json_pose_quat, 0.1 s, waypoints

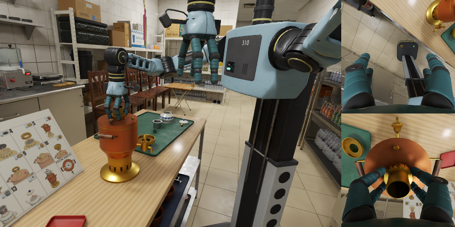R 554 -114 267, 1 -1 -100, 41 91 0, 48, tips 19 -31 130, 19 33 130, -19 32 130, -19 -32 131. L 361 196 464, 0 0 -100, 0 -100 0, 112, tips 19 66 131, 19 -66 131, -19 -66 131, -19 66 131. Base. Camera 532 629 510, -24 -92 -31, -97 24 5
{"right": {"position": [0.554, -0.114, 0.267], "rotation": [0.004, 0.208, 0.978, -0.002], "gripper": 0.048, "thumb": [0.019, -0.031, 0.130], "index": [0.019, 0.033, 0.130], "middle": [-0.019, 0.032, 0.130], "ring": [-0.019, -0.032, 0.131]}, "left": {"position": [0.361, 0.196, 0.464], "rotation": [0.001, 1.000, 0.000, -0.001], "gripper": 0.112, "thumb": [0.019, 0.066, 0.131], "index": [0.019, -0.066, 0.131], "middle": [-0.019, -0.066, 0.131], "ring": [-0.019, 0.066, 0.131]}, "base": [0.000, 0.000, 0.000]}

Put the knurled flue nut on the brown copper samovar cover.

{"right": {"position": [0.555, -0.114, 0.266], "rotation": [0.003, 0.200, 0.980, -0.003], "gripper": 0.062, "thumb": [0.018, -0.039, 0.131], "index": [0.019, 0.040, 0.131], "middle": [-0.019, 0.040, 0.131], "ring": [-0.019, -0.040, 0.131]}, "left": {"position": [0.362, 0.196, 0.464]}}
